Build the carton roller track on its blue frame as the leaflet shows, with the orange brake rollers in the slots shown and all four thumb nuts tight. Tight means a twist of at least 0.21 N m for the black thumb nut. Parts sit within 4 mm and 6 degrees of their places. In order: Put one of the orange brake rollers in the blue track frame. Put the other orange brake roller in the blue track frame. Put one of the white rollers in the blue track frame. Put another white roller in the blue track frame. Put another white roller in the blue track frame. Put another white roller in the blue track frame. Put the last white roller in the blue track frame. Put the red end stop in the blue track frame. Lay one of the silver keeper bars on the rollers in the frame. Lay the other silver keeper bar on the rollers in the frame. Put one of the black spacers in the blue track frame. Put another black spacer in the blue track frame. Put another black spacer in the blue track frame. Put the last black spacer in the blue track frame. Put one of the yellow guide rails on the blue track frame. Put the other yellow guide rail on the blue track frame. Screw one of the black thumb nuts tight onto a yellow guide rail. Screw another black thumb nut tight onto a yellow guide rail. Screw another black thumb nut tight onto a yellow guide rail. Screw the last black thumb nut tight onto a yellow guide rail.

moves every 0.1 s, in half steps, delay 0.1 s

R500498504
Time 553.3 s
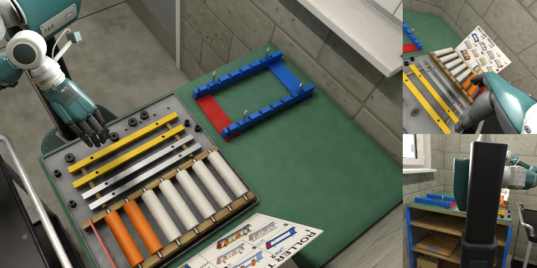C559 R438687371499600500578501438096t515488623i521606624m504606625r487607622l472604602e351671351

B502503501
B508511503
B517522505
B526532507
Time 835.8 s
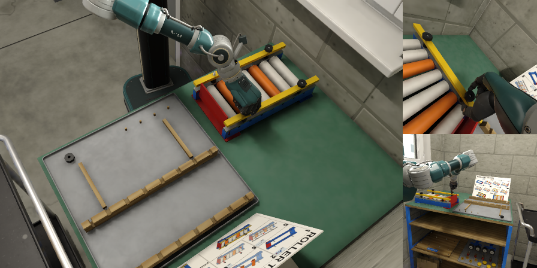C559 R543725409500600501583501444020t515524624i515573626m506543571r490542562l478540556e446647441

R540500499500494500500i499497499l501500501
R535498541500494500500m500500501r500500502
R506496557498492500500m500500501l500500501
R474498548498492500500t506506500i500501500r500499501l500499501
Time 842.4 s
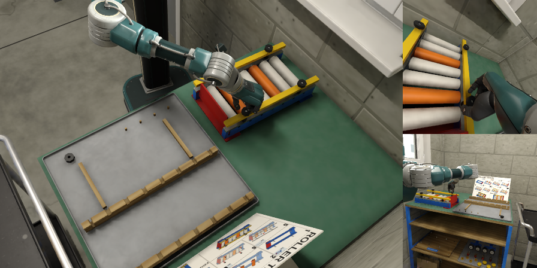C559 R544725414500600500600500508019t515523625i515571625m507543574r490540566l479540559e444665438

R477498490
R493498465e510510501
R517500453e540514505
R541502467e560510508
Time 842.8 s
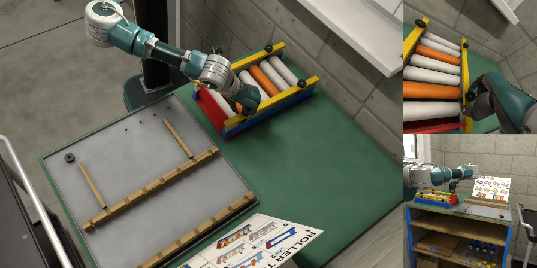C559 R543725409500600500600500509021t515523625i515575626m507543574r490540566l479540559e445667438

R544502505i500494499
R521498544i500499500
R488496553
R461498537
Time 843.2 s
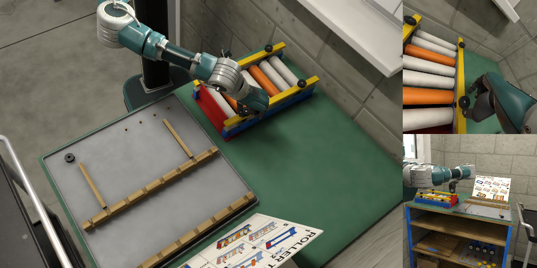C559 R546725414500600500600500508021t514521625i515571626m507543574r490540566l479540559e447665438

R458498503t505505499
R481500462t501501500
R513502453e538518503
R541502467e560510508
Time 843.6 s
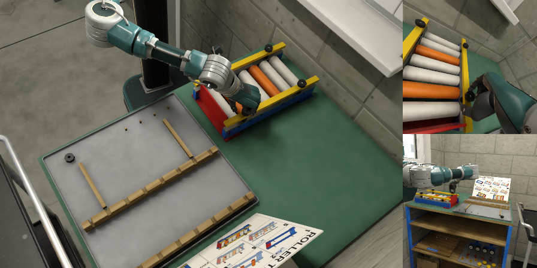C559 R544725408500600500600500508020t516523625i515572626m507543574r490540566l479540559e445667438

R544500503t499500500i499495499e552502508
R521498544i500499500e506490502
R486496553
R459498537t505505499
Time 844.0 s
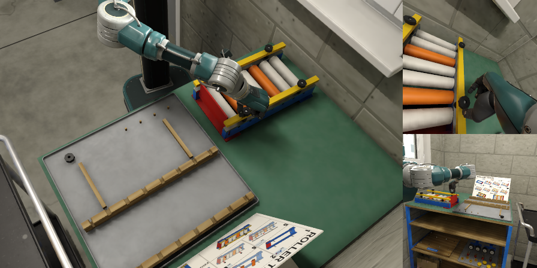C559 R547725413499600500600501508023t511519625i515571626m507543574r490540566l479540559e447665438

R458498503t505506499
R481500464t502501500
R513502453t500499500
R541502467
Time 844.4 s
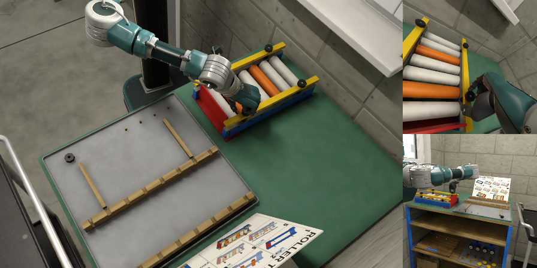C559 R543725409500600500600500509021t516523624i515575626m507543574r490540566l479540559e445667438

R544500503i499494499e552502508
R521498544i500499499e506488502
R488496553e468484496
R461498537t505505500i500501500e448488494
